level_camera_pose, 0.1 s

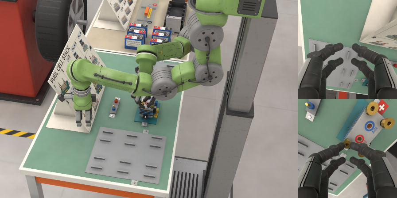R 38 1192 1280, 0 100 0, 90 0 44, 8, tips 18 -12 146, 18 12 146, -18 12 147, -18 -12 147. L -197 1167 1141, 0 100 0, -5 0 100, 17, tips 18 17 147, 18 -16 147, -18 -16 147, -18 16 147. Base. Camera 1296, 3 67 74, 100 -5 0
R509798570500600500590500544008t500500500i500500500m500500500r500500500 L451792535500600500495500600017t500500500i500500500m500500500r500500500 B500500500

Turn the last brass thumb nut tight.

R510800570
